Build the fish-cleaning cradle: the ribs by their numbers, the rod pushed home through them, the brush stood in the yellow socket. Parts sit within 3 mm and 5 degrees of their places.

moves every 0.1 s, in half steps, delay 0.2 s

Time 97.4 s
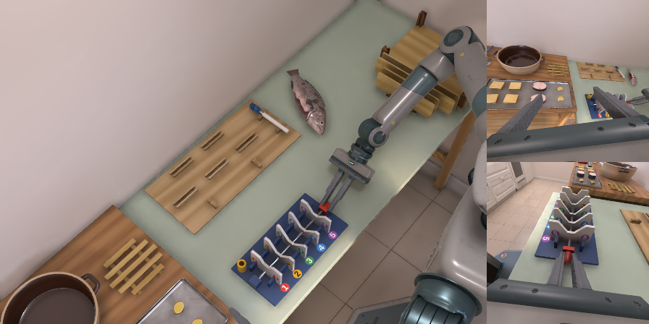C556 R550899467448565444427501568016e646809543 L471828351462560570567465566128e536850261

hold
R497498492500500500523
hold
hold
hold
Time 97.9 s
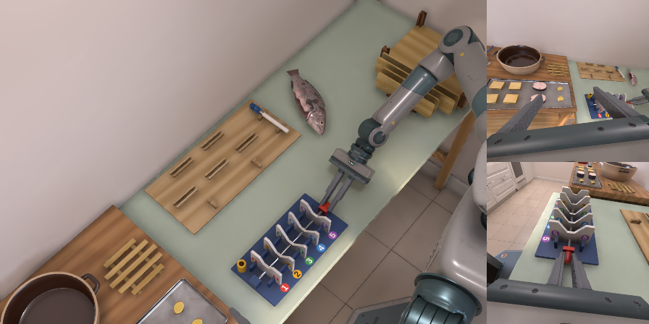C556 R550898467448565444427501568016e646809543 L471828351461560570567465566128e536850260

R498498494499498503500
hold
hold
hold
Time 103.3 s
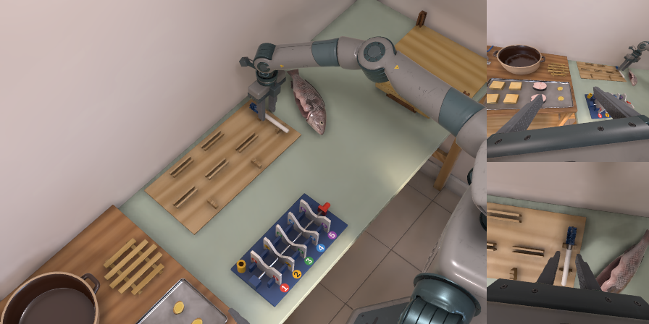C556 R509895554500600500570500572039e584799523 L471828350462560570567465566128e536850260

hold
hold
R503500498
hold
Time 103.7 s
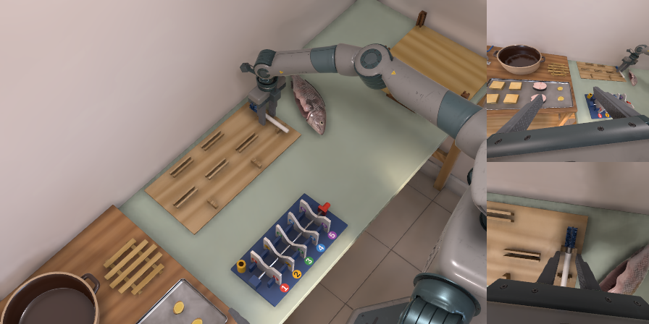C556 R509900555500600500570500572039e583802522 L471828350462560570567465566128e536850260

hold
R503498501500500500461
hold
hold
hold
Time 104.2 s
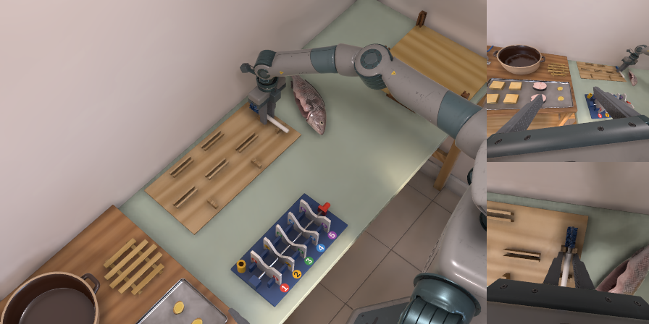C556 R509900555500600500570500572012e583802522 L471828350462560570567465566128e536850260

R504486499
R504464499
R503430498500498500500
R501394494
R498374482497494507500
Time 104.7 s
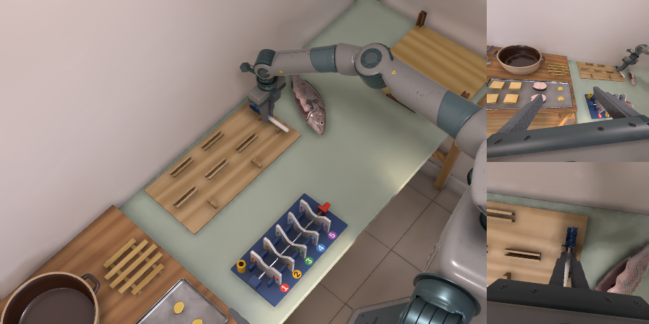C556 R509897555500600500570500572012e584799523 L471828350462560570567465566128e536850260

R492372460494486516500
R486396437491478523500
R481430419489472529500e564454534
R477460409486468533500e563476529
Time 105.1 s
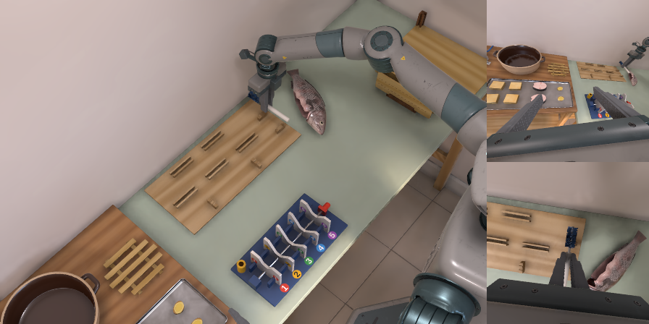C556 R508878551495600499566504575012e592785529 L471828350462560571567465566128e536850261

R475476403486466536500e558498528
R475484403487466538500e554512526
R477486402487466538500
R477486402487466538500
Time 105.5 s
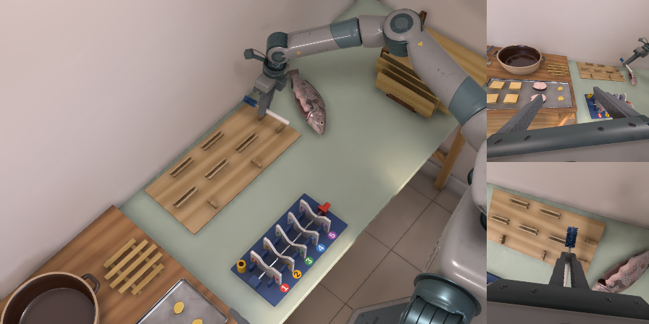C556 R504871536478597490549520585012e602782534 L471828350462560571567465566128e536850260

R477486402487466538500
R476486400487466538500
R477486402487466538500
R479486401488466535500
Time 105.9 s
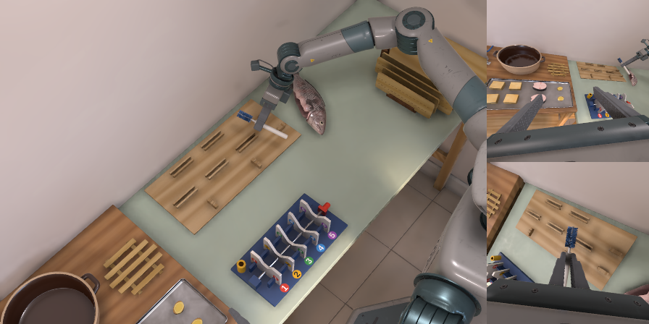C556 R500869520462589477526534590012e610787538 L471828350462560571567465566128e536850260

R480486403488468535500
R480484400487468538500
R481484401487466538500
R483482400487466538500
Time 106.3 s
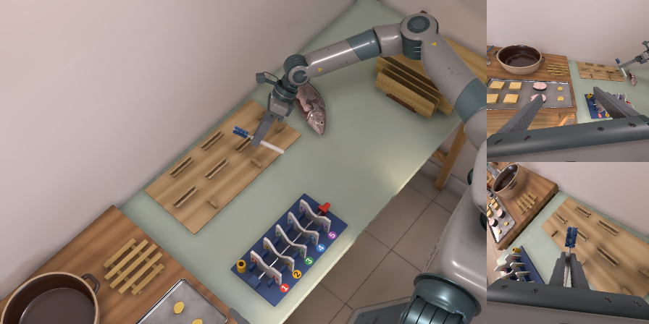C556 R497867503451578463501544590012e613795539 L471828350462560570567465566128e536850260

R483482403489466537500
R483482400489466537500
R484482402487466538500
R486484401486466536500e483584475
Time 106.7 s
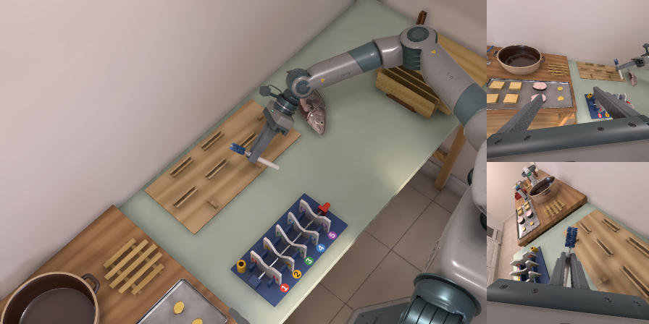C556 R494864487444564447474547584012e613806538 L471828350462560570567465566128e536850260

R486484401486468536500e478582471
R486482401487468538500
R486482401487466538500
R487482402489466537500
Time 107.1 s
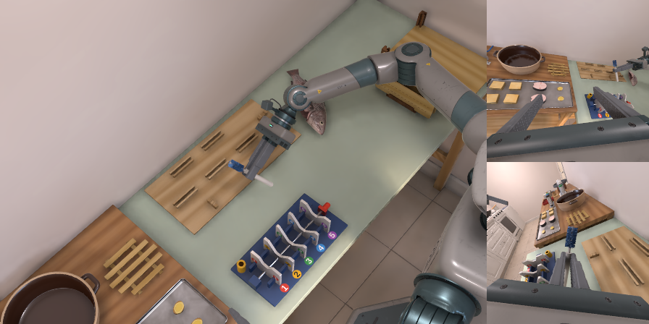C556 R491862470445548432449545573012e610820533 L471828350462560570567465566128e536850260

R490482403489466537500
R490482403489468537500
R493482404487468538500
R493482404487466538500
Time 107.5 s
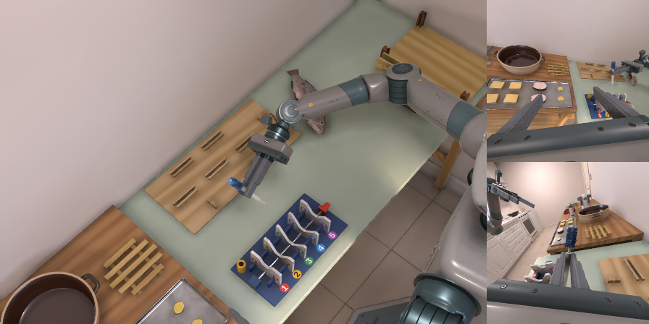C556 R489859454451532419428537558012e604833525 L471828350462560570567465566128e536850260

R493484404487466538500
R491484405489466537500
R493484404488468535500
R494484405488468535500
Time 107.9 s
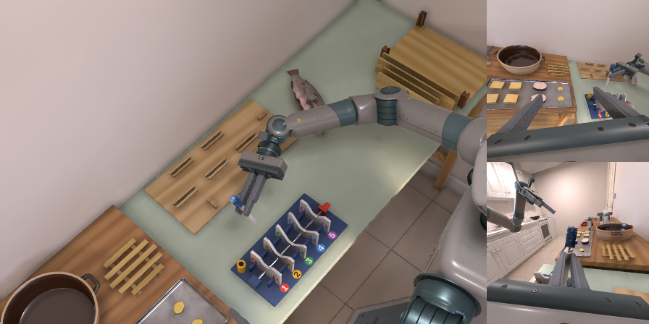C556 R487857438463516409412524540012e595844513 L471828350462560570567465566128e536850260

R495486407488468535500
R496500423490472531500
R499520445493480522500
R501526470496490512500
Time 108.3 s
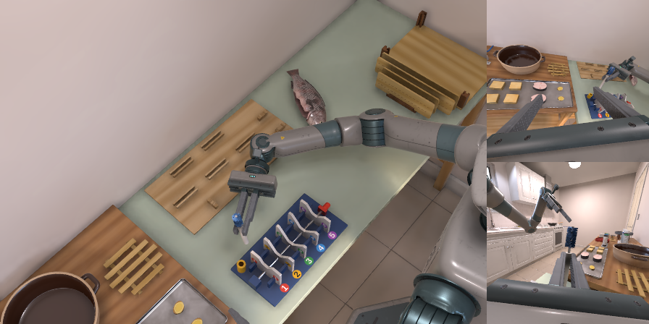C556 R486855422479503402403507521012e583850499 L471828350462560570567465566128e536850260

R503520486499496506500
hold
hold
hold
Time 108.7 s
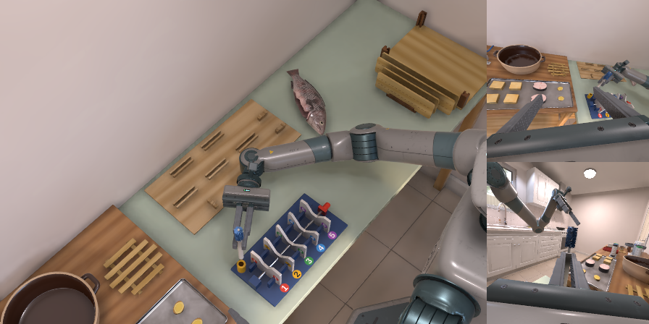C556 R485858417485499401401500515012e580851494 L471828350462560570567465566128e536849260

hold
R501518497
R499538496502498499500
R498550494
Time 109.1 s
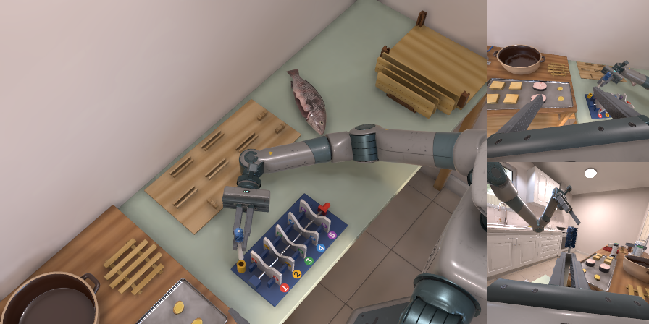C556 R485859417485500401401500515012e580852493 L471828350462560570567465566128e536850260

R499548496
R501542497503500501500
R502536499
R503538501
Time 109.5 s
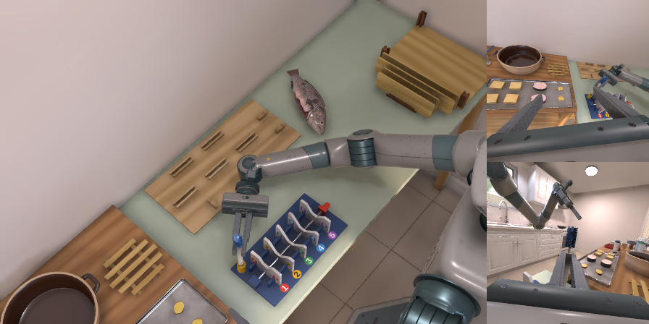C556 R485867416486500401401501514012e578853489 L471828350462560570567465566128e536850260

R503544501
R503558501
R502568499
R502568499
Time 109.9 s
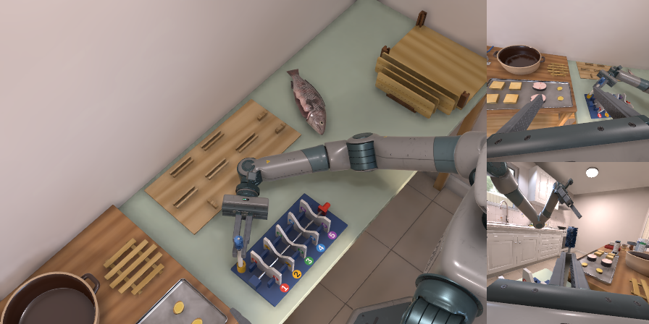C556 R485869416486498401401499514013e577854486 L472827350461559571567465566128e536849261

hold
hold
hold
hold
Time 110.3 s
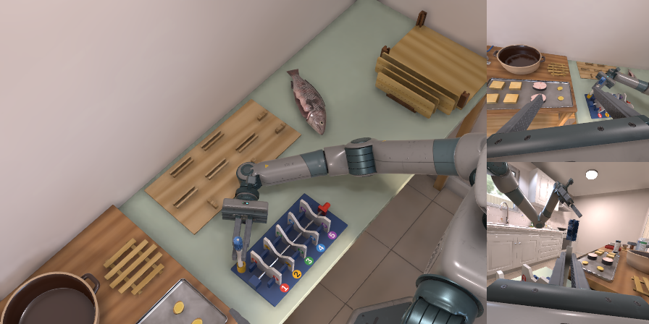C556 R485872415487497401401500513012e576855484 L471828350461560571567465566128e536850261

hold
R504532502
R504528502
R504526502
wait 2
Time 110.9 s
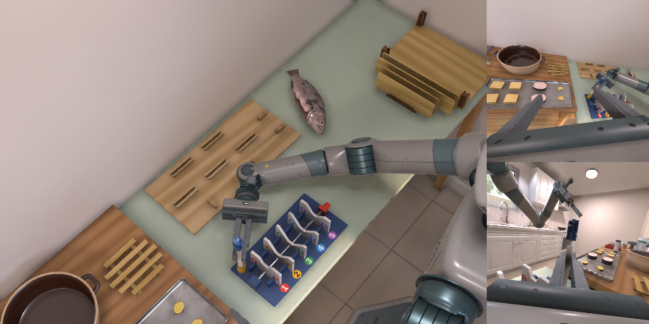C556 R484872415487498401401500513012e576855485 L471828350461560571567465566128e536850261

hold
R504522507509502496500
R506518508511504495500
hold
R507516510
